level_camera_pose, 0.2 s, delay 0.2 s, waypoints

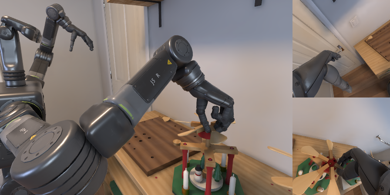R 170 210 420, 2 100 0, 100 -2 -6, 8, tips 15 34 124, 23 57 125, 6 56 124, -10 43 56, -22 41 51. L -377 -16 1043, 0 100 0, -86 0 -52, 96, tips 15 12 123, 21 -106 124, 4 -106 125, -13 -107 122, -28 -104 102. Base. Camera 437, -1 27 96, 100 4 0
R542552355502600500600498494008t500500500i500500500m500500500r500500500l500500500 L406496511500600500414500448096t500500500i500500500m500500500r500500500l500500500 B500500500

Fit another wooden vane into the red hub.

R541553355502600500597498477000t501510497i499495498m500494497r500499500l501500501
